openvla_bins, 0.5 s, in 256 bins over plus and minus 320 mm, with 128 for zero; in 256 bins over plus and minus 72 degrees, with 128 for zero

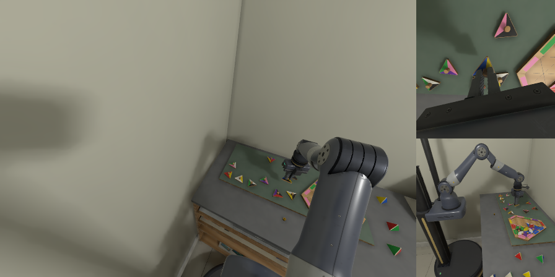R 444 214 787, -1 76 65, 99 9 -9, 11. Base. Camera 768, 0 -75 -66

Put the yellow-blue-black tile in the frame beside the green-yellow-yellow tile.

176 146 112 128 171 165 0 128 128 128
